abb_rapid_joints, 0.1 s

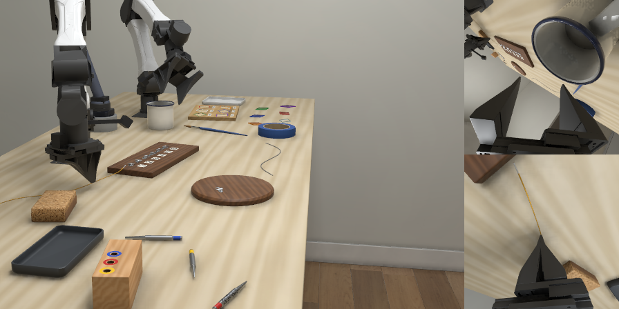R joints -67 16 109 55 90 50, 211 -564 25, 0 -1 -100, 89 -45 1, 0. L joints 48 -29 144 13 76 30, 215 37 109, 33 -73 -60, 52 67 -52, 75. Camera 753 -1812 432, -18 95 -26, 98 19 1
T_ROB_R: MoveAbsJ [-66.6,16.0,108.6,54.9,90.0,50.1], vmax, fine, tool0;
T_ROB_R: g_MoveTo 0.0;
T_ROB_L: MoveAbsJ [47.5,-28.6,144.4,12.8,75.7,29.9], vmax, fine, tool0;
T_ROB_L: g_MoveTo 75.0;

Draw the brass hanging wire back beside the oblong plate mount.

T_ROB_R: MoveAbsJ [-65.9,15.9,108.2,55.8,89.0,51.2], vmax, fine, tool0;
